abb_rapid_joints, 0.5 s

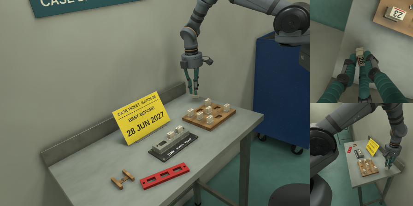R joints -4 34 54 92 -10 40 -63, 573 -198 56, 0 0 -100, -38 92 0, 18. Torso joints 857. Base. Camera 539 874 529, 21 -88 -43, -98 -16 -15
MoveAbsJ [-4.0,34.5,54.0,91.8,-10.1,39.7,-63.4], vmax, fine, tool0;
g_MoveTo 18.1;
Set_torso [857.4];
Set_base [0.0,0.0,0.0];

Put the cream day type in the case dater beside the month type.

MoveAbsJ [-18.4,38.9,48.3,89.7,-13.1,49.0,-25.5], vmax, fine, tool0;
g_MoveTo 9.3;
Set_base [0.0,-0.1,0.0];
